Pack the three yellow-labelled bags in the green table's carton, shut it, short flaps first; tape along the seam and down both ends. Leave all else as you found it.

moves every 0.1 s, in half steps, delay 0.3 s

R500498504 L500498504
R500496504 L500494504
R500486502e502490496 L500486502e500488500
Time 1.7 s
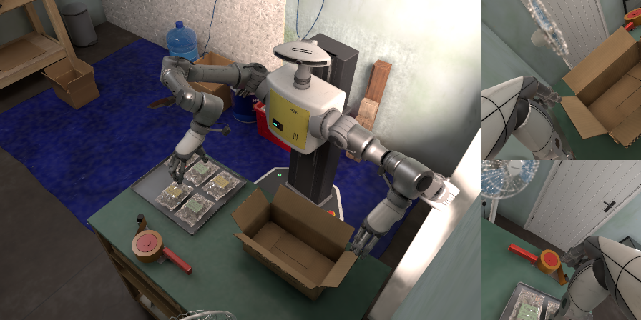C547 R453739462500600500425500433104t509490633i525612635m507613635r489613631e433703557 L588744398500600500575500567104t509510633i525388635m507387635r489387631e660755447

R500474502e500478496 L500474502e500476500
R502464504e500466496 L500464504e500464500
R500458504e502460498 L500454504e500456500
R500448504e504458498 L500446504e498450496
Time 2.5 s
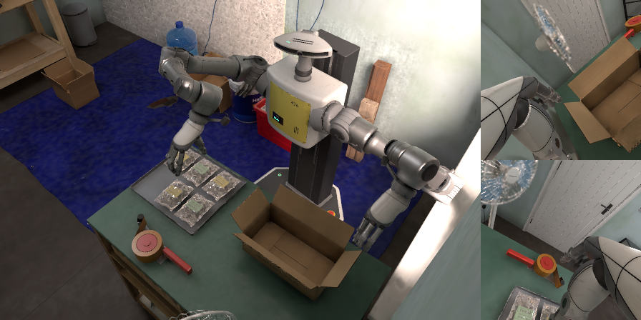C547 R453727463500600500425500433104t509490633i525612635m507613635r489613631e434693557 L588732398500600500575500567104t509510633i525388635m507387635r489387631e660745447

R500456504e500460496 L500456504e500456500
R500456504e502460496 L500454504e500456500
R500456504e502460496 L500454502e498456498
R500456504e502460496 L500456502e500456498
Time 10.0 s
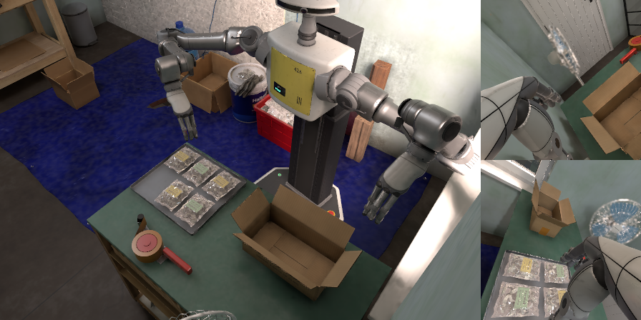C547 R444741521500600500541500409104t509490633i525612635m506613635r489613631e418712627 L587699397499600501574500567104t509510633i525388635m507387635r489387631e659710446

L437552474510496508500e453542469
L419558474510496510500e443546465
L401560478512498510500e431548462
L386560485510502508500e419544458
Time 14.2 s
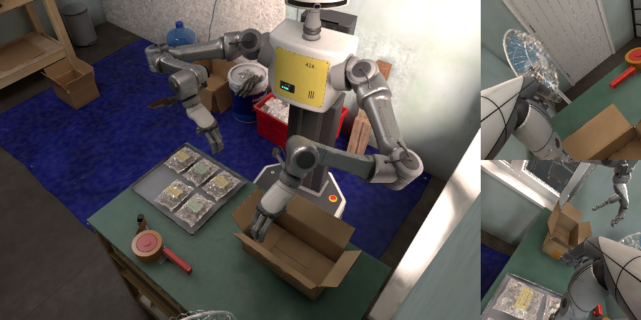C547 R469741499500600500567500426104t509490633i525612635m506613635r489613631e412712592 L521732406500600500567500574104t509510633i525388635m507387635r489387631e620714442

hold
hold
hold
hold
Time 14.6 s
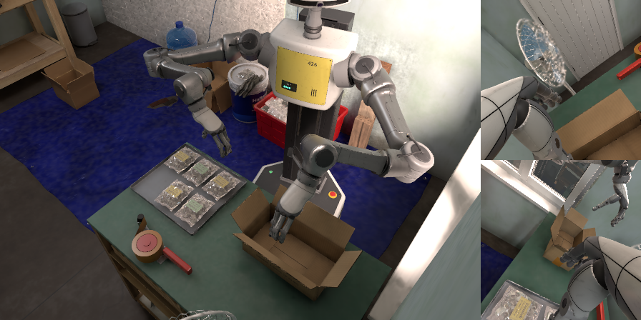C547 R472741497500600500570500428104t509490633i525612635m506613635r489613631e411712588 L528732405500600500564500577104t509510633i525388635m507387635r489387631e625714446

L502498502t500502500i500498499m500499500
Lt499509497i500488495m500493497r500497499
Lt498519490i500479487m500484490r500492495
Lt497524485i500475480m500476483r500482488
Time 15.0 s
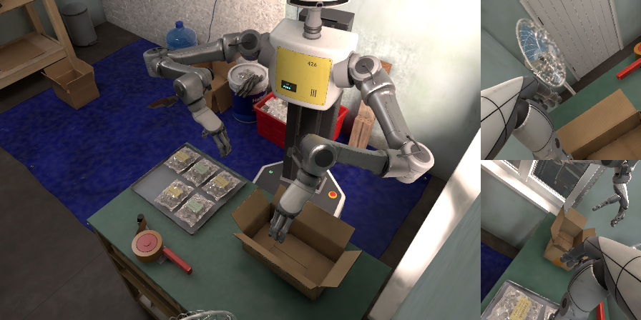C547 R472741497500600500570500428104t509490633i525612635m506613635r489613631e411712588 L528732406500600500564500577104t509510633i525388635m507387635r489387631e625714446

Lt498520486i500481482m500478482r500475481
Lt499512490m500488488r500482486
Lm500493492
Lt500502498m500497497r500495494
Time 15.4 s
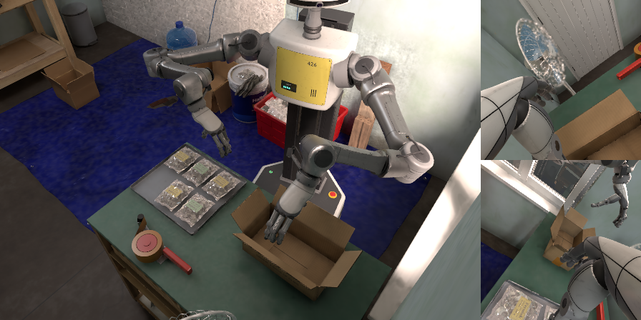C547 R472741497500600500570500428104t509490633i525612635m506613635r489613631e411712588 L527732405500600500564500577104t506532621i525365620m507368623r489374623e625714446

Li500501501m500499500r500498498
R502516502t501503501i500496501m500496500r500496500 L496508494502500498500t500498502i500505505m500505505r500505505
R504544502500498500500t501505501i500495501m500495500r500495500 L484522480506500496500t501494504i500508508m500508508r500510510
R504570504i500495500m500495500r500495500 L471538469508500494500t501492507i500510509m500510509r500513511
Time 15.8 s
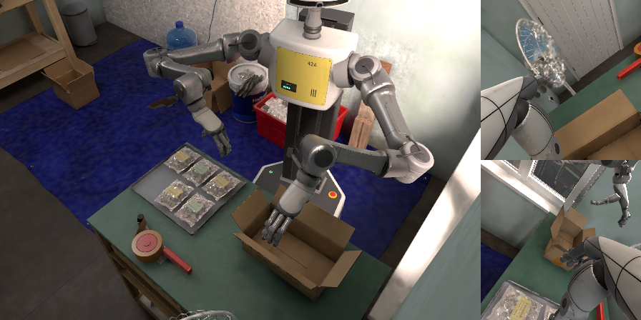C547 R472741497500600500570500428104t509490633i525612635m506613635r489613631e411712588 L527732405500600500564500577104t506539615i525358612m507358613r488358610e625714446

R504586504500498500500t501504500i500497500m500496500r500496500 L463548459510500492500t501489509i500511509m500511509r500512509
R506580504500496500500t500505501m500498500 L461550457510500492500t501488508i500511509m500511509r500511508
R506564504t500518502i500491502m500494501 L463548459508500492500t501489506i500511508m500511508r500511507
R506538504t500500499i500499500m500499500 L469540467506500494500t501491504i500512508m500511508r500511507
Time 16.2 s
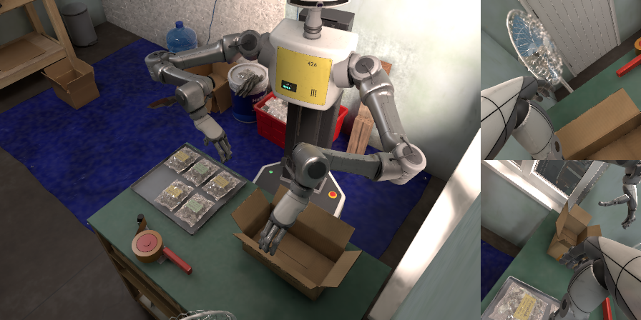C547 R473755498500600500571500429095t510495634i525606636m506607635r489607631e413720590 L522740399505600506564492576104t506531622i525369622m507369623r489372622e615715445

R504514504t499506500i500497500m500497500 L477530473504500496500i500512506m500512506r500511505
Rt499491498i500505498m500502499 L488518484502500498500t500497500i500512505m500512504r500511503
Ri500503499 L496508494t500496501i500511503m500511502r500511501
Rm500502500 Lt501493504i500510502m500510501r500511500
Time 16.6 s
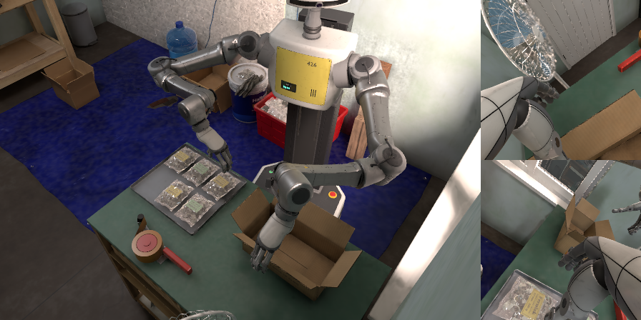C547 R473765498500600501571500430083t511504635i525602637m506604636r489606631e414725591 L515749392510599513564484575104t508519629i525381632m507381632r489383630e605716445

Lt501491504i500509500m500510500r500511500
Lt501490503i500509500m500510500r500511500
Lt502490502i500509500m500511500r500511500
Lt501491501i500510500m500511500r500511500
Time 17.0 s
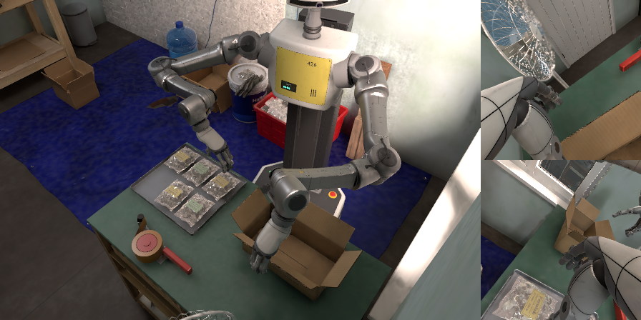C547 R473764498500600500571500430091t510498634i525605635m506605635r489606631e414725591 L514751390511598513564483575103t508514631i525395636m506395635r489398631e601716445

R504498500 Lt501491500i500511500m500511500r500510500
Lt502490500i500511500m500510500r500505500
R504498500 Lt502490500i500505500m500505500r500503500
Lt502490500i500505500m500504500
